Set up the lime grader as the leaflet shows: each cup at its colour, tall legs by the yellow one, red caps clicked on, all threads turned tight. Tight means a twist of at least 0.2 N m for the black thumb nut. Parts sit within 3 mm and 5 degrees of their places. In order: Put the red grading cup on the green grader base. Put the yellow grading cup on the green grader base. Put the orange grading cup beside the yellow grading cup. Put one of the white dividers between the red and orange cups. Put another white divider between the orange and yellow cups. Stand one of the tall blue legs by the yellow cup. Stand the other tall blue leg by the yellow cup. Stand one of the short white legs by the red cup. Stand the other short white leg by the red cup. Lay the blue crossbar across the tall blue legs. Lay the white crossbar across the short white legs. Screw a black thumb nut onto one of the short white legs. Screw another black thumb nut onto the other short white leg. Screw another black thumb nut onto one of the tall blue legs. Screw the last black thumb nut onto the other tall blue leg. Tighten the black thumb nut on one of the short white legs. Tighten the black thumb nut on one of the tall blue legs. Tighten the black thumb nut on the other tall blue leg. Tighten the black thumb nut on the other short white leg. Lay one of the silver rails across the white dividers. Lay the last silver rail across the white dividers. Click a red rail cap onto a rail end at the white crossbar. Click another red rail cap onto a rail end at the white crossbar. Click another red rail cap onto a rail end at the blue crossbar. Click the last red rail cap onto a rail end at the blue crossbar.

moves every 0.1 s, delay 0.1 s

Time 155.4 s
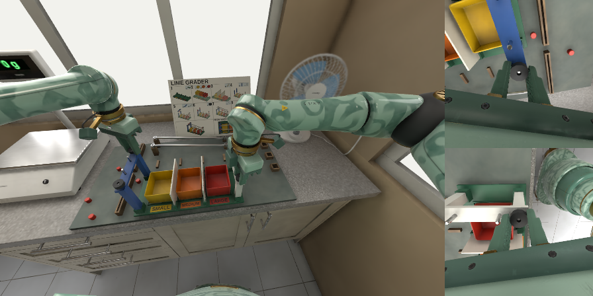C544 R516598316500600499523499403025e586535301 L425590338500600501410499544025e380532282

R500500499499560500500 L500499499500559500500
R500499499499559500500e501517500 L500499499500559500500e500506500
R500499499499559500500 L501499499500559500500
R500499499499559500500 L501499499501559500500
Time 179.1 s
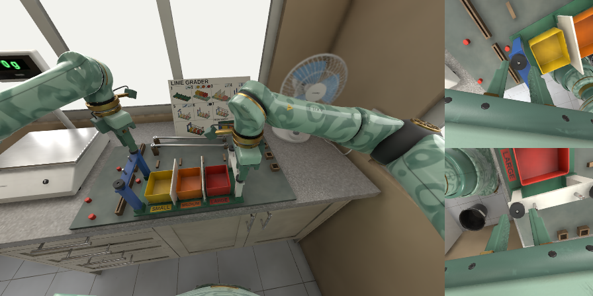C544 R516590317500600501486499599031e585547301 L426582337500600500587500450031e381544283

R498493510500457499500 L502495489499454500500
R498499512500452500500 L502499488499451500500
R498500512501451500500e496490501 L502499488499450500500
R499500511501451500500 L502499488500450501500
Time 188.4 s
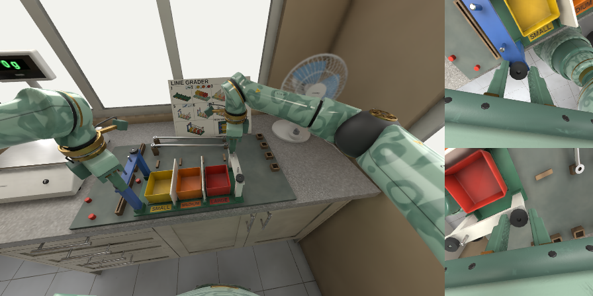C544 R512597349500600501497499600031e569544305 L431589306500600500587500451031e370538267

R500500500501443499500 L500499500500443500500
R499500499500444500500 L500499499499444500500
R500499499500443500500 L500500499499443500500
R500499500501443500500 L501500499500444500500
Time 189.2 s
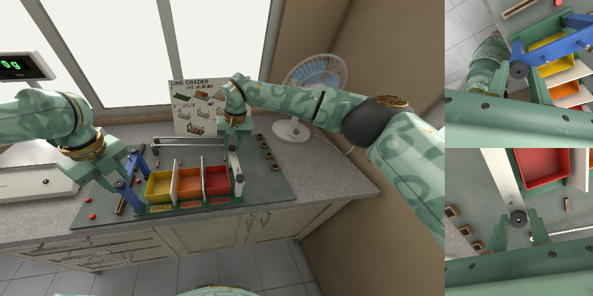C544 R512598349499600500401499487031e569538305 L431589306501600500541500591031e370534266

R501499500501443500500 L500500499500444501500e501491499
R501499499501443500500 L500500499500444501500
R500499499500444500500 L501499500499444500500
R500500500500444500500 L500499499499444499500
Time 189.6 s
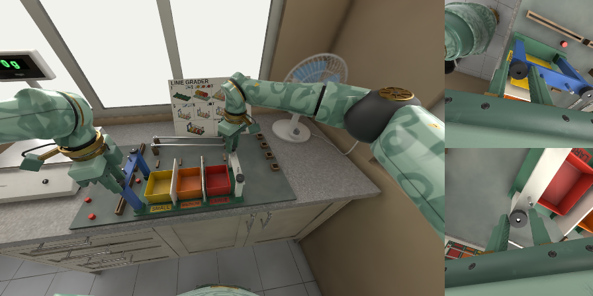C544 R512597349500600499443499418031e568534305 L431589306500600501461499592031e370531266

R500500500501444500500 L500499499500444500500
R500499499501443501500 L500500499500444500500
R500499499500443500500 L500500500500444500500
R501500500500444500500 L500499500499444500500
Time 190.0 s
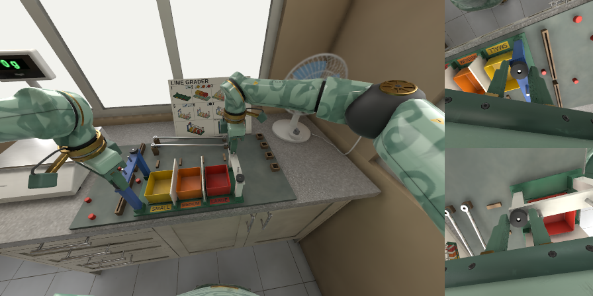C544 R512597349500600499522499403031e567532305 L431589306500600501406500533031e370529266

R500500500501445500500 L500499500499445500500
R500499499501451500500 L500499500500451500500
R500499499500460500500 L500500499500460500500e501493499
R500499500500476500500 L500500499500476500500
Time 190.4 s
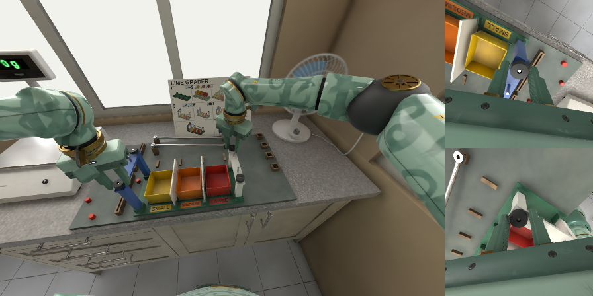C544 R512597349501600500585499447031e566530304 L431588306500600500410500457031e371527266

R500500500500491500469 L500499499500491500469
hold
hold
hold
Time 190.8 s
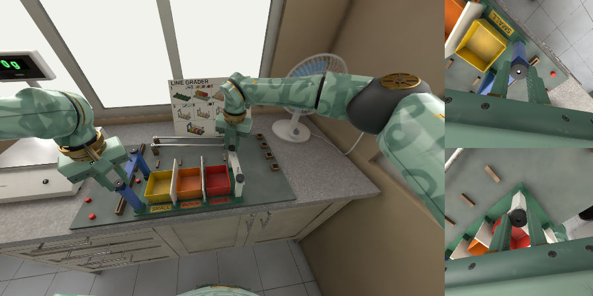C544 R512597349501600500594499467024e566529304 L430589306500600500421500438026e371525266

R501500499500503500500 L501500500500503500500
R501500499500516500500 L501500500500516500500
R500500499499532500500 L500500500500532500500
R500500500499546500500 L500500500501545500500
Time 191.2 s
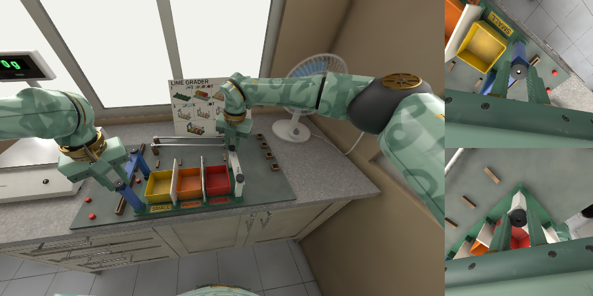C544 R512597349501600500591499458024e567530304 L431589306499600500416500446026e371526266

R500500500499553500500 L500500500501553499500
R500500499499555500500e502509501 L500500500501555500500
R500500499499557500500 L501500500501556500500
R500500499499556501500 L501500500500556500500
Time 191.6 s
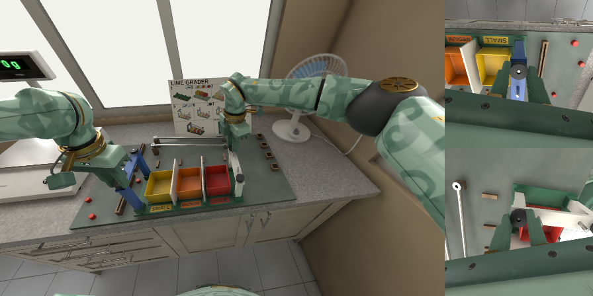C544 R512598349501600500539499408024e567532305 L431589306500600500401500516026e371529266

R500499499499556501500 L500500500500556500500
R500499499499556500500 L500500499501556500500
R500499499499557500500 L500500499501556500500e499503499
R500499499499557501500 L500500500501556500500
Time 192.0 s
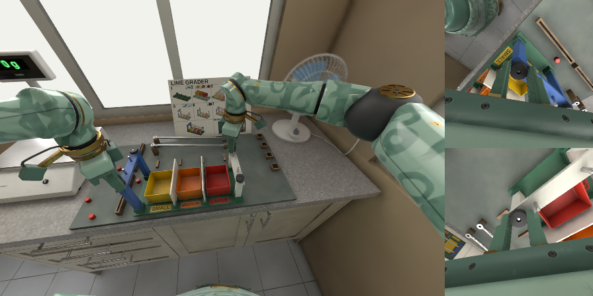C544 R512598349500600500458500409024e568534305 L431589305500600500445500584026e370531266

R499499499499557501500 L500500500501556500500
R499500499499557501500 L500500500501557500500
R499499499499556501500 L500500500501556499500
R499499499499556501500 L500500500501556499500
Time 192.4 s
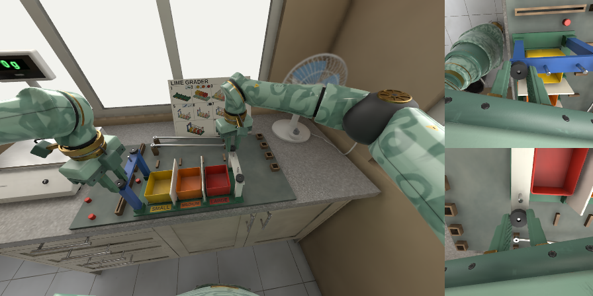C544 R512598349500600501405500470024e568536305 L430589305500600499524501597026e370533266

R499499499499556502500 L500500500502556499500
R499499500499556502500e502512500 L501500500502556499500e499502499
R499499500499556502500 L501500500502556499500
R499500500499556501500 L501500500501556499500
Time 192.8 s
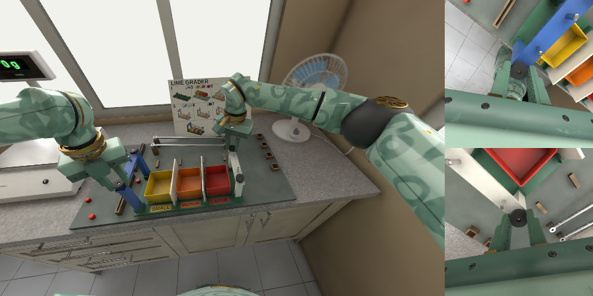C544 R512598349500600501414500550024e569539305 L430589306500600499588501548026e370535267

R499499500500557501500 L500500500501556499500
R499499500500557501500 L500500500501556499500
R500499500500556501500 L500500500501556499500
R500499500500556501500 L500500500501556500500
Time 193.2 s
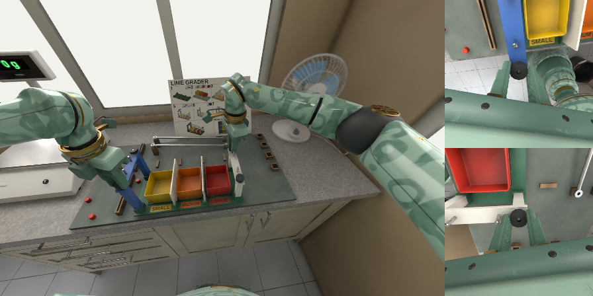C544 R512598349501600501479500598024e568543305 L430589306500600500595500468026e370537267

R500499500500555501500 L500500500501555500500
R499499501500550501500 L500500500500550500500e499502500
R499499501500541501500 L500500500500541500500
R500499500500524501500 L500500500501524500500
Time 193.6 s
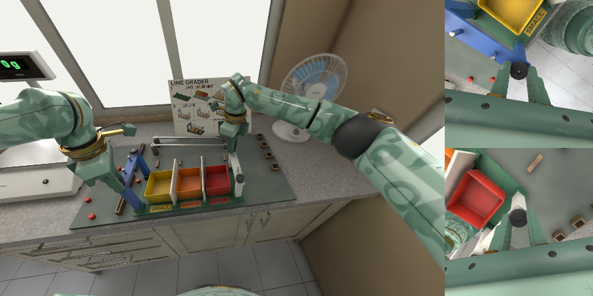C544 R512598349501600500555499584024e568546305 L430589306500600499544500410026e370539267

hold
hold
R499499500500500500500
hold
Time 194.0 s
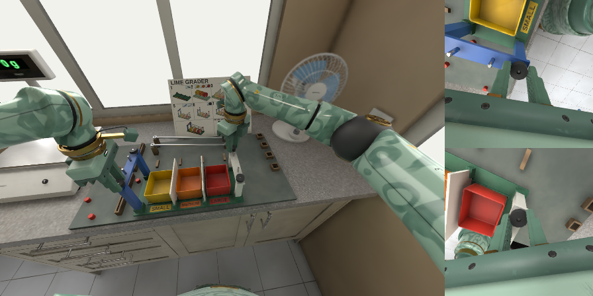C544 R512597349501600500571499570024e568547305 L430588305500600499524499403026e370539267

hold
R500499500501500501510 L500500500501500500510
R500499500501500501507 L500500500501500500505
hold
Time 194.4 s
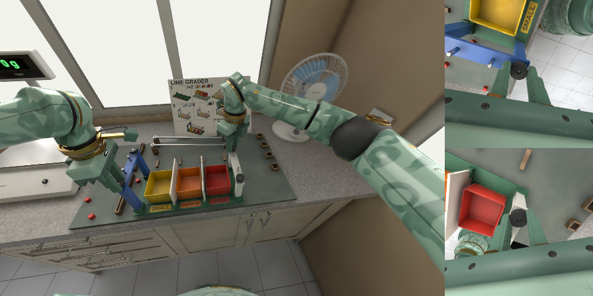C544 R512597349501600501571499570034e568547305 L430588305500600500524500403034e370539267

L501499500500500500500
R500500500500498500500 L501499499500498500500
R500500500500484500500 L500499499500484500500
R500500499500468500500 L500500500500468500500
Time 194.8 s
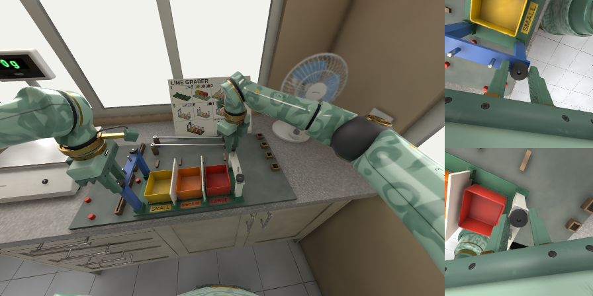C544 R512597349501600501570499571031e568547304 L431588305500600500525500403031e370539267

R500499499500455500500 L500500500500455500500
R500499500501448500500 L500499499500448500500
R500499500501445500500 L500499499500445500500
R500499499501444500500 L500500499499444500500
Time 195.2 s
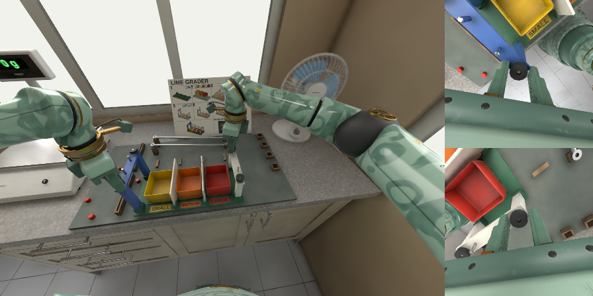C544 R512597349500600501517499598031e569544305 L431588305500600500575500434031e370538267

R500499499501443500500 L500500500499444500500e500492500
R500500499501443500500e500495500 L500499500500444500500
R500500499501443500500 L501499500500443500500
R500500499501444500500 L500500499499444500500
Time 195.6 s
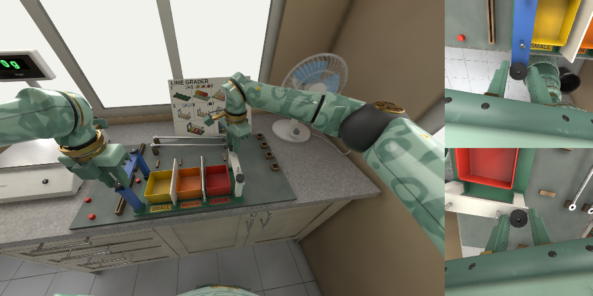C544 R512597349499600501439499579031e569541305 L431589306500600500599500511031e370535266

R500499500501444500500 L500499500499444500500
R500499500501444500500 L500499499500444500500
R500499499501444500500 L500500499500444501500
R500499499501443500500 L500500499499444500500
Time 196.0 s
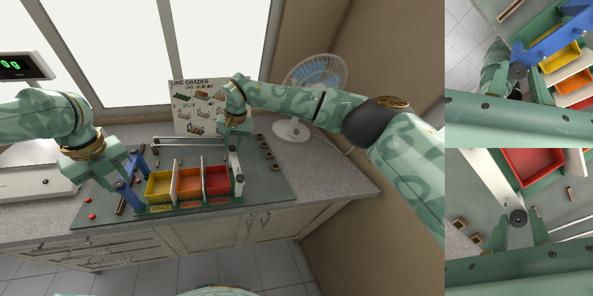C544 R512598349499600500400499509031e569538305 L431589306501600500559500581031e370534266

R501500500500444500500 L501499500499444500500
R501500500500443500500 L500499500500444500500
R500499500501443500500 L500500500500444500500
R500499499501444500500 L500500499499444500500e501491499
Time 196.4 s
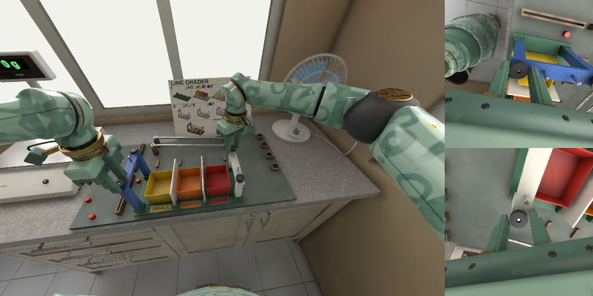C544 R512598349499600499427499432031e568535305 L431589306500600500481500598031e370532266

R500499499501443500500 L500499499499443500500
R500500499501443500500 L500499500500444500500
R500500499501443500500 L500500499500444500500
R500500499500444500500 L500500499499444500500
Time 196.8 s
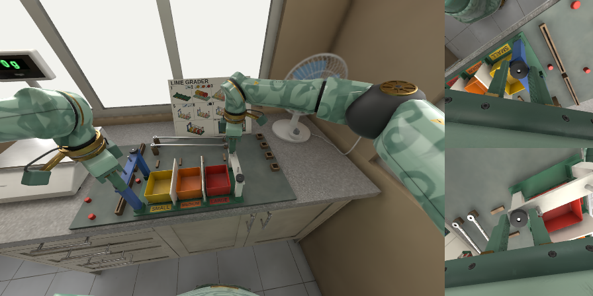C544 R512597349500600499502499400031e567532304 L431589306500600500415500552031e370529266

R500499500500444500500 L501499499499444500500
R501499500501445500500 L501499500500445500500
R501499500501450500500 L500500500500450500500
R501500500500459500500 L500499499500460500500
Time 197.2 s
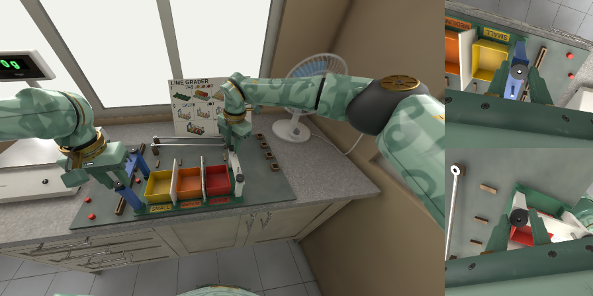C544 R512597349501600499574499433031e566530304 L431589306500600500404500473031e371527266

R500500500500476500500 L500499499500476500500
R500499499500492500469 L500500500500492500469
R500499499 L500500500500499500500
hold
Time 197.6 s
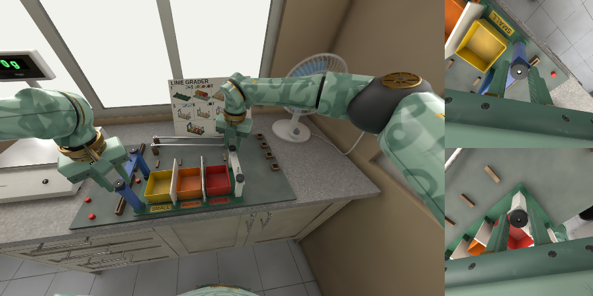C544 R512597349501600500594499467031e566529304 L431589306500600500421500439029e371526266

hold
R500500500500503500500 L500499499500503500500
R500500500500516500500 L500499499500516500500
R500500499500532500500 L500499499500532500500
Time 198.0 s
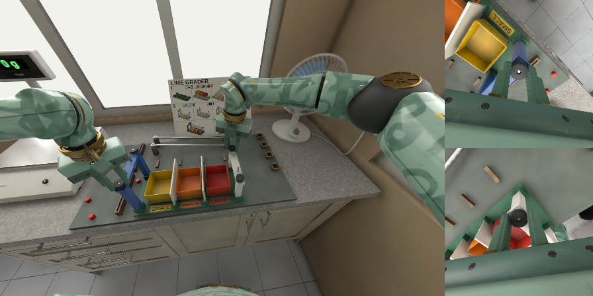C544 R512597349501600500594499465026e566529304 L431589306500600500420500440024e371526266

R500500499500545500500e502507501 L500499500500545500500
R500500499499552500500 L500499500500552500500
R500500500499556501500 L500499500501556500500
R500500499499556501500 L500500500501556500500
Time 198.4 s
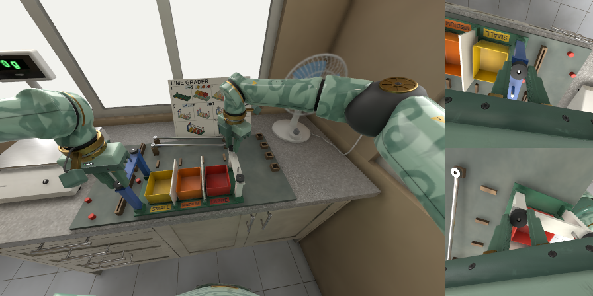C544 R512598349501600499557499418026e567531304 L431589306500600500400500496024e370528266

R500499499499557500500 L501500500501556500500e500503501
R500499499499556500500 L500499500501555500500
R500499499499557500500 L500499499501556500500
R500499499499557501500 L500499499501557500500
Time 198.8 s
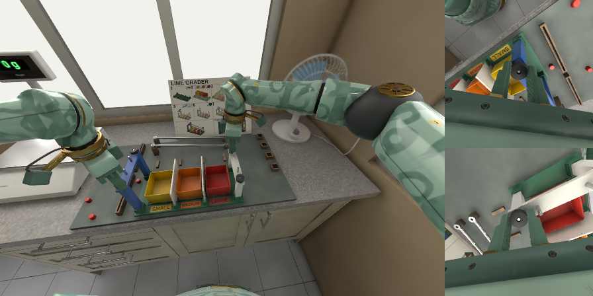C544 R512598349500600499478500402026e567533305 L431589306500600500429501570024e370531266

R499499499499556501500 L500499500501556500500
R499499499499556501500e502510501 L500499500501556500500
R499499499499557501500 L500499500502557500500e500502499
R500499499499556501500 L500499500502556500500
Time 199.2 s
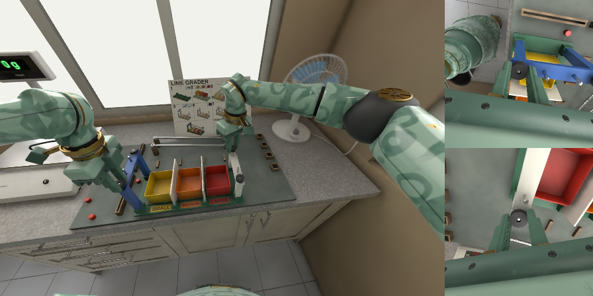C544 R512598349500600500413500451026e568536305 L431589306500600499504501600024e370533266

R499499499499556501500 L500499500502556500500
R499499499499557501500 L500499500501556500500
R499499500499557501500 L500499500501556500500
R500500500500556501500 L500499500502556499500
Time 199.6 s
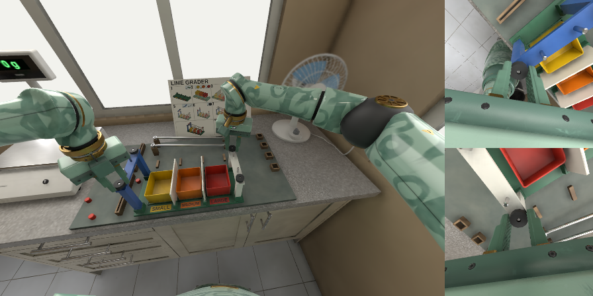C544 R512598349500600500405500531026e568539305 L431589306500600499576501564024e370534267

R500500500500556501500 L500500500502556499500
R500499500500557501500 L501499500501556499500
R500499500500557501500 L501499500501557500500e499503500
R500499500500556501500 L501499500501556499500
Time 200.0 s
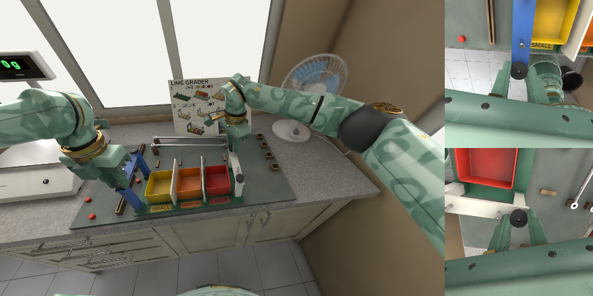C544 R512598349500600501459500591026e569542305 L431589306500600499599500488024e370537267

R500499500500557501500 L500499500501556499500
R500499500500556500500 L500499500501555499500
R500499500499550500500e496511499 L500500500501550499500
R500499500499540501500 L501500500501540500500
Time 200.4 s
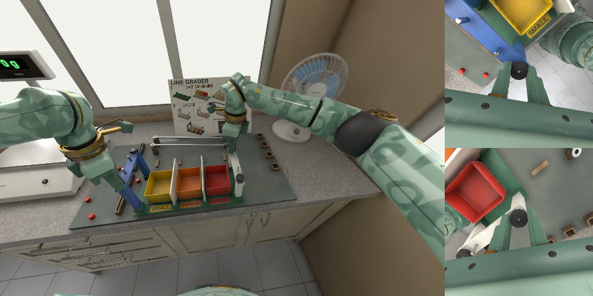C544 R512597349501600501540499592026e569545305 L430589305500600499558500419024e370538267

R500499500500524501500 L501499500501524500500
R500499500500509500500
hold
hold
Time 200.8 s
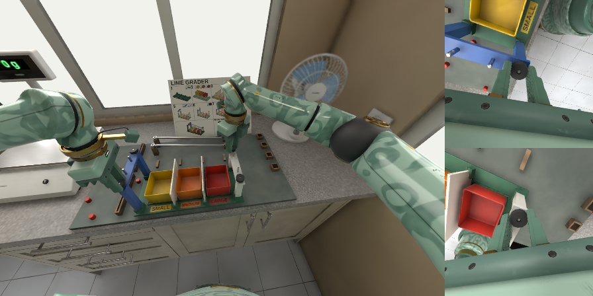C544 R512598349501600500572499570026e568548304 L431589306499600500524500403024e370540267

R500499500500500500510 L500499500500500500510
R500499500500500500505 L500499500500500500507
hold
hold
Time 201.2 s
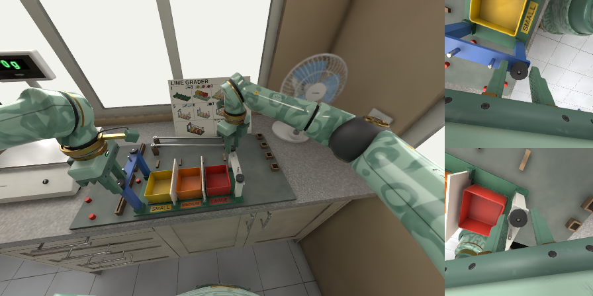C544 R512598349501600500572499570031e568548304 L431589306499600499524499403033e370540267

R500500499500497501500 L500500499500497500500
R500500499500482500500 L500500499500483500500
R500500499501466500500 L501500499500466500500
R500499500501452500500 L501499499500452500500
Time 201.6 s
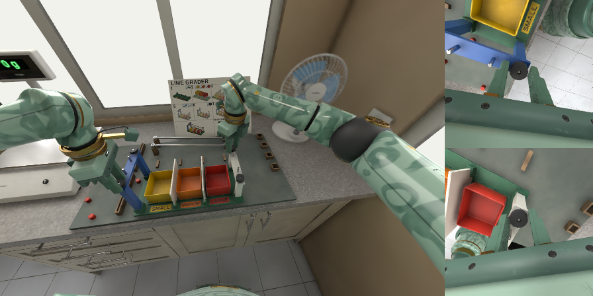C544 R512598349501600500564499577031e568548304 L430589306500600499533500406031e370539267

R500499500500444500500 L500499500500445500500e501492500
R500499500501441500500 L500500500500441500500
R500500499501440500500 L500500499500440500500
R501500499501439500500 L500500499499440500500
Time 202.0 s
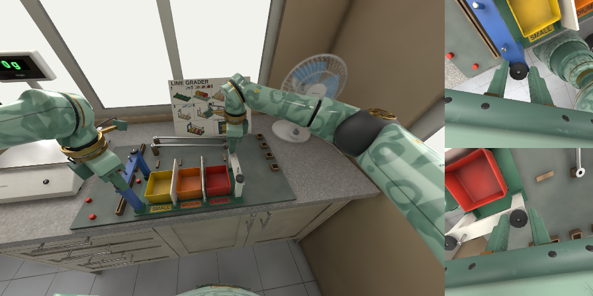C544 R511598349500600501492499600031e569544305 L431590306500600500590500456031e370537267

R500499500501440500500 L500499500500440500500
R500499500501440500500 L500499500500440500500
R500500499501440500500 L500499499499440500500
R500499499501440500500 L501499499499440500500e500493501
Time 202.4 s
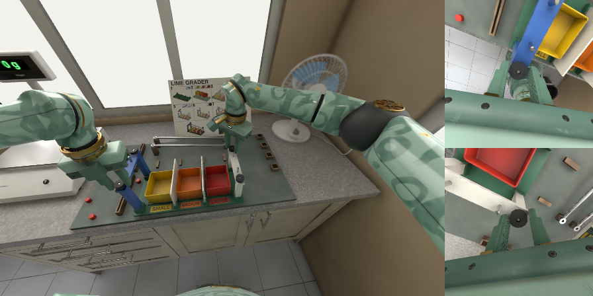C544 R512598349499600501417499556031e569540305 L430589306500600500591500541031e370536266

R500499499501439500500 L501500500500440500500
R500499499501439500500 L500500500500440501500
R500500500501440500500e499496500 L500499499499440500500
R501500500500440500500 L500499499499440500500
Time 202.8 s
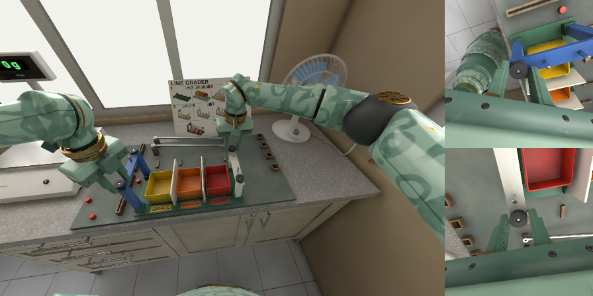C544 R511598349499600500404499471031e569536305 L431590306500600500526500597031e370534266

R501499500500440500500 L500499500499440500500e500493499
R500499500501439500500 L500499500500440500500
R500500499501439500500 L500500499500440500500
R500500499501439500500 L500500499499440500500
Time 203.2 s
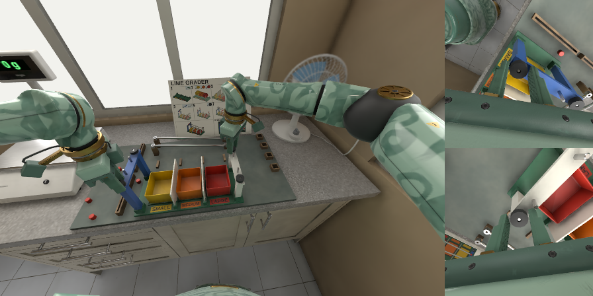C544 R512598349500600499462499408031e567534305 L431589306500600500442500581031e370531266

R500499499501440500500 L500499500499440500500
R500500499500440500500 L500500500500440500500e501492499
R500499499500440500500 L500500499500440500500
R500499500501440500500 L500499499500440500500
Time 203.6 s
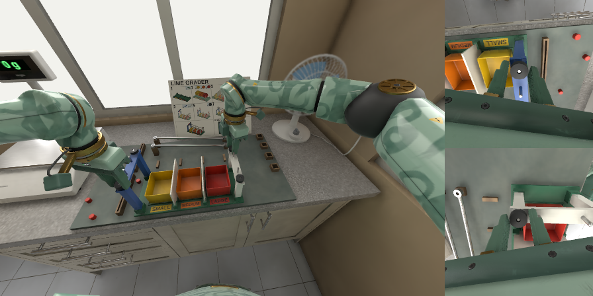C544 R512598349501600499548499412031e566531304 L430590306500600500400500506031e371529266

R500499500501440500500 L501499499500441500500
R501500500500447500500 L501500499500448500500
R501499499500457500500 L500500499499457500500
R500500499500475500500 L500499500500474500500
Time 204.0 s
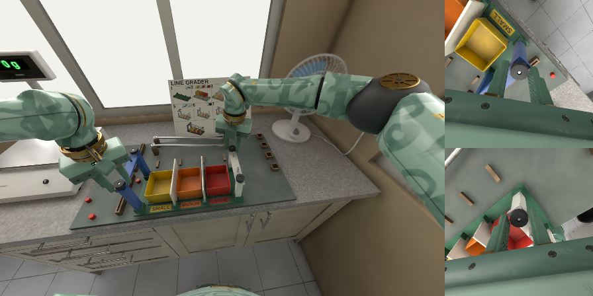C544 R512598349501600500598499478031e566529304 L431589306500600500429500430031e371526266

R500500500500491500469 L500499500500491500469
hold
hold
hold
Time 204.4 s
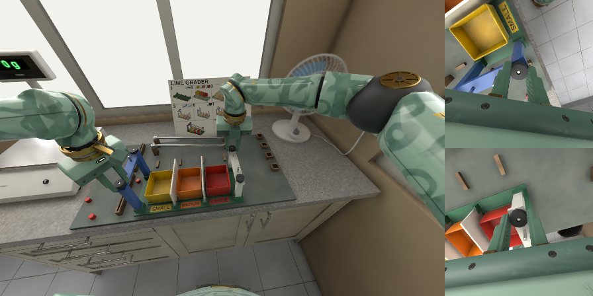C544 R512598349501600500600499501026e566529304 L431589306500600500447500415024e371525266

R500499500500503500500 L500500499500503500500
R500499500500516500500 L500500499500516500500
R500499500500532500500 L500500499500532500500
R500499499500545500500 L500500500500545500500
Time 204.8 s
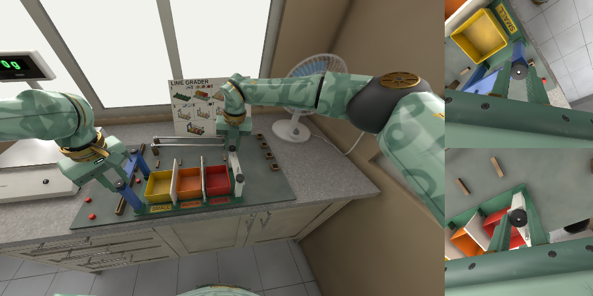C544 R512598349501600499599499485026e566529304 L431589306500600500434500425024e371526266

R500499499500553500500e502506501 L500500500500552500500e501501501
R500499499499556500500 L500500500500555500500
R500499500499556500500 L500500500501556500500
R500499499499556500500 L500500500501556500500
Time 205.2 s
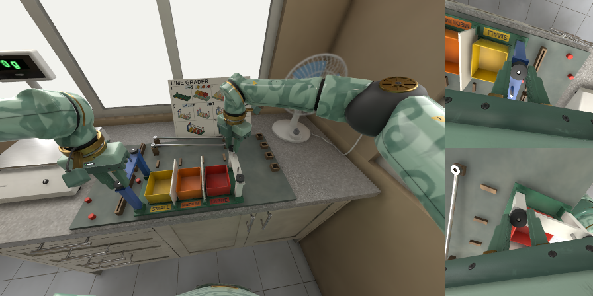C544 R512598349501600500560499420026e566531304 L431589306500600500400500492024e371527266

R500499499499557500500 L500500500501556500500
R500499499499557501500 L500500500501556500500
R500499499499556501500 L500500500502556500500
R500499499499556500500 L500500500502556500500
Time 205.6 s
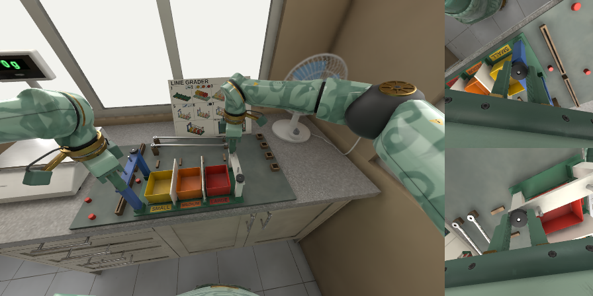C544 R512598349500600500481500402026e567532305 L430589306500600499426501568024e370530266

R500499499499557500500e503509500 L500500500501556500500
R500499499499557501500 L500500500501556500500
R500499499499556501500 L501500500502556500500
R499499499499556501500 L501500500502557500500
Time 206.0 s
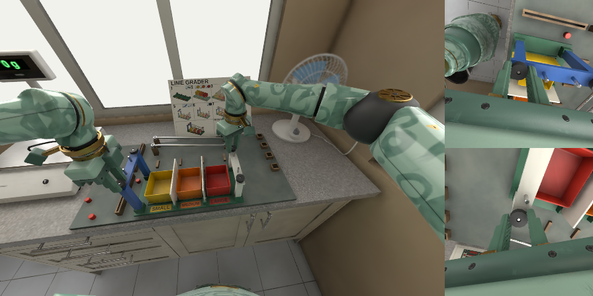C544 R512598349500600500415500448026e568536305 L431589306500600499500501600024e370532266

R499499499499557501500 L500500500501557499500e499503500
R499500499499557501500 L500500500501556499500
R499500499499557502500 L500500500502556499500
R499500499499557501500 L501499500502557499500
